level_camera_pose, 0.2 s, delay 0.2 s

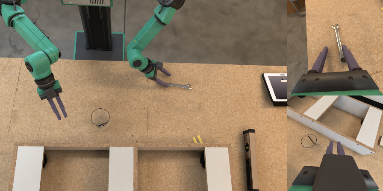R -226 1076 260, 30 69 -65, -91 0 -42, 13. L 228 1266 498, 73 67 -15, -20 0 -98, 50. Camera 1281, 8 95 31, 100 -9 0
R443769315530569435409500458013 L557816375573567485480500402050

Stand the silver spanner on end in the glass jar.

R444769315530570435409500458013 L557816373573567487482500402050
